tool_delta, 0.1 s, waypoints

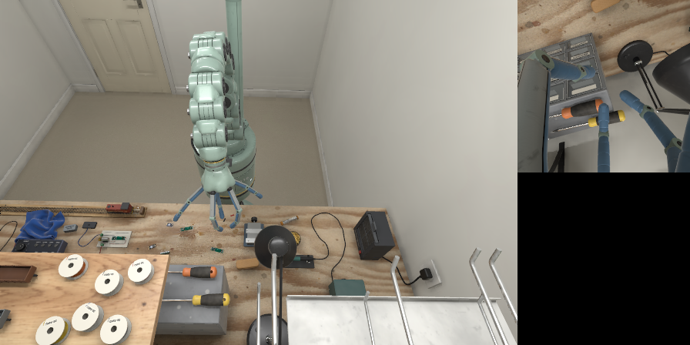R -84 748 367, 8 92 -38, 34 -39 -86, 44, tips 0 -28 191, 138 -45 165, 17 23 192, -17 23 192, -138 -45 165. Camera 1137, 2 80 60, 100 -3 0

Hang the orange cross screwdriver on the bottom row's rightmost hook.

R444508516497494521499t500500501i500500500m500500500r500500500l500500500
